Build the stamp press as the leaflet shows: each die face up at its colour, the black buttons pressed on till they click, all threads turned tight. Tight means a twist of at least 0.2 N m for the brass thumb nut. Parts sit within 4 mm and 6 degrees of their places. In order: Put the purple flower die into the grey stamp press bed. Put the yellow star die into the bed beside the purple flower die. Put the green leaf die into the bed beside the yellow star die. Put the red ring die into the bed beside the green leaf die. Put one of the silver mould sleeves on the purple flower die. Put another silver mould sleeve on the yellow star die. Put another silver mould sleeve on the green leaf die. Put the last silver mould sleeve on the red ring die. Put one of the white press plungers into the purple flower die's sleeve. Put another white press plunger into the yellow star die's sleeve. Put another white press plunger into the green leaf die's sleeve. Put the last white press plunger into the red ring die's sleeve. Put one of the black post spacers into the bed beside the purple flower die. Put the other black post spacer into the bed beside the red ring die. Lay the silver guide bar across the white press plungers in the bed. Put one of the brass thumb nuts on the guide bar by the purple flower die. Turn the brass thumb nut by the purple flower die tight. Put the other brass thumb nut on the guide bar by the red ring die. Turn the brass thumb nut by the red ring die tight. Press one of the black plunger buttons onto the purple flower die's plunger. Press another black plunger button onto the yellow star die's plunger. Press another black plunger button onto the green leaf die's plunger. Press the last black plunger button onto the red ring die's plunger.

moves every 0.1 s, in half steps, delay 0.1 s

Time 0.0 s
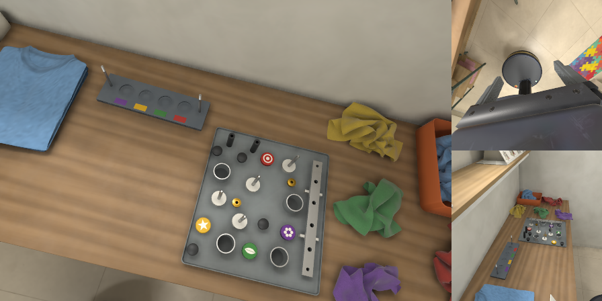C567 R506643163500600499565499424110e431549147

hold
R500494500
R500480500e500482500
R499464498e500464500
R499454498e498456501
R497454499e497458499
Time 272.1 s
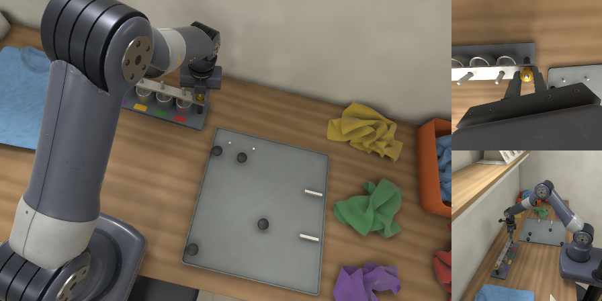C567 R505679366500600500598500478026e475565309

R502498499500606500500
R502498499500604500500
R502498499500606500500
R502498499500606500500
R502498499500608500500
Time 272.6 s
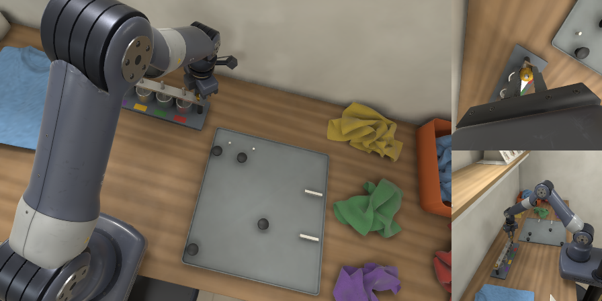C567 R505679366500600500543500410026e475565309

R502498499500608500500
R501498497500606500500
R501498497500610500500
R501498497500608500500
R501498497500604500500
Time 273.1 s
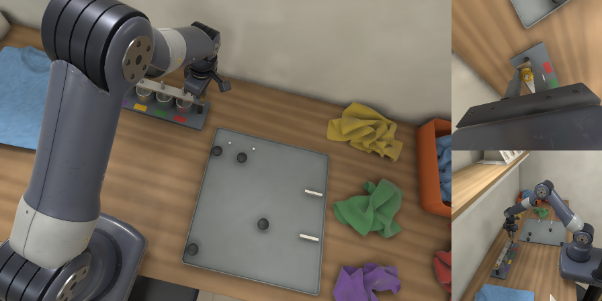C567 R505679366500600500439500421026e475565309

R499498498500588500500
R500498500500562500500
R500498500500534500500
hold
hold
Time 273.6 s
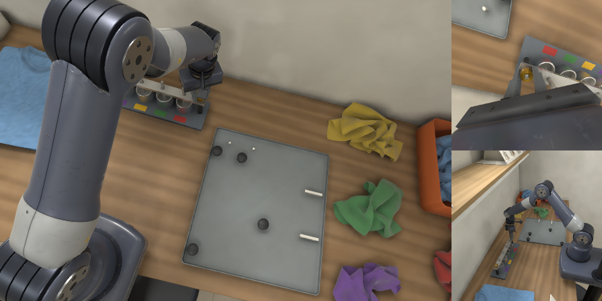C567 R505679366500600500405500467026e475565310

hold
hold
R501498497502502499510
hold
hold
hold
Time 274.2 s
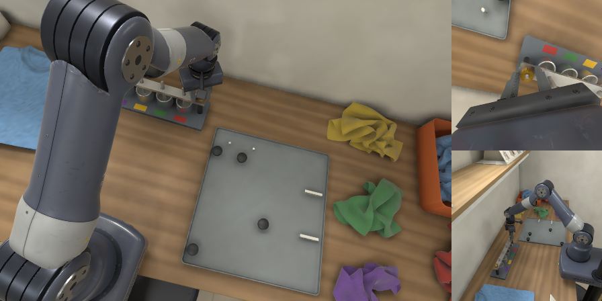C567 R506679366500600500405500468036e475564309

R499492498
R499478498
R504476482500490500500
R516486456500474500500
R530498426500456500512
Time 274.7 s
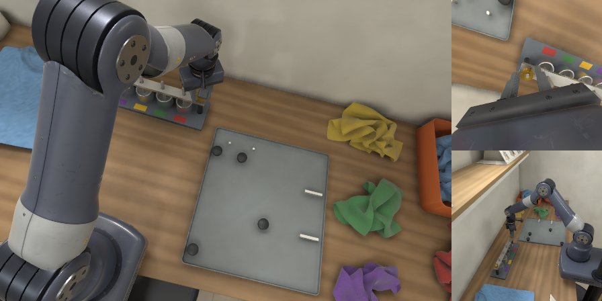C567 R507676362500600500408501460036e475561306

R538506399500438500500
R543524386500430500500
R544552385500428500500
R537564405500440500500
R524554436500460500500
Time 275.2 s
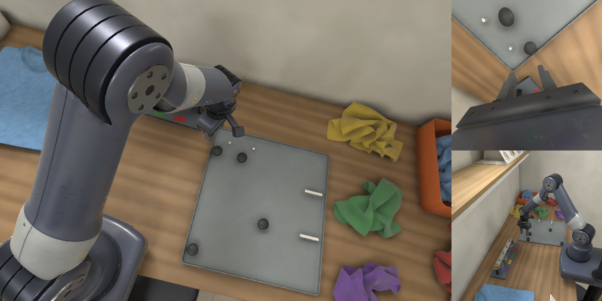C567 R518685334500600501447500415048e485558296

R512534467499480498500
R504514487499492498500
hold
hold
hold
hold
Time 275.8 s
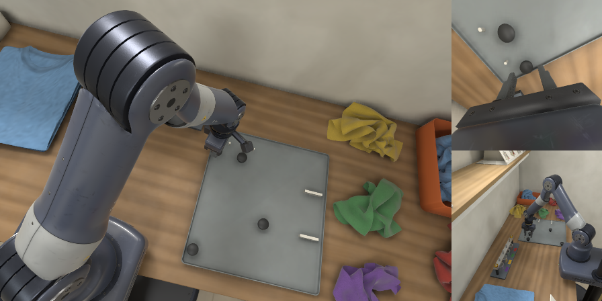C567 R520690330500600500456500410048e488560296

hold
R500508500
R500518500
R500532500
R500540500
R500534500
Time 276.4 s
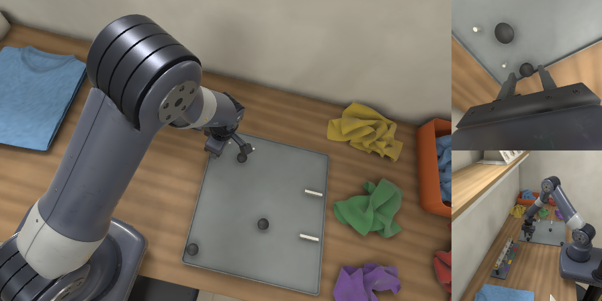C567 R520695330500600500456500410048e490563298

R500522500
R499510498
hold
R499500498
R500500500500500500475
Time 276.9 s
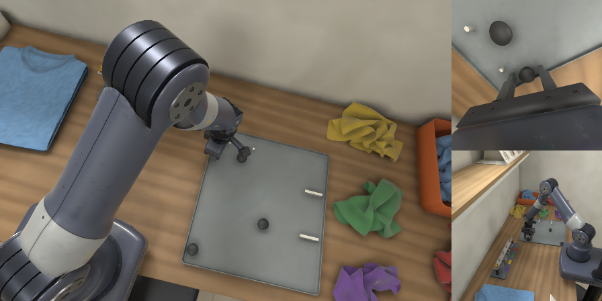C567 R520700330500600500456500410048e492567300

hold
R499498498
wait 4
R499498498500500500490
hold
hold
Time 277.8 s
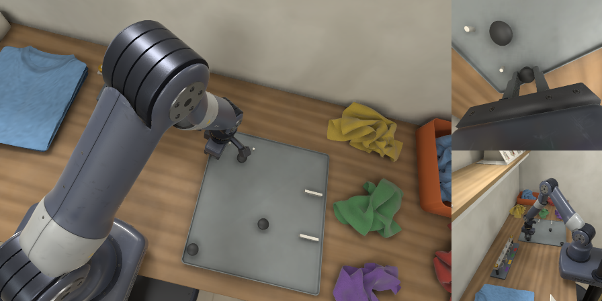C567 R520700330500600500456500410030e492567300

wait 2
R499484498
R496464502500498500500
R483436511500486500500
R466414522500468500500
R441404539500444500500
R420404554500424500500
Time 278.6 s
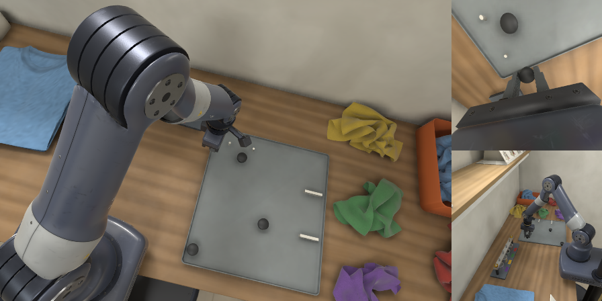C567 R515684334501600500472500404030e480555295

R408404563500416500500
R407410564501414502500
R407436564499412503500
R408462565498410501500
R408484565500410500500
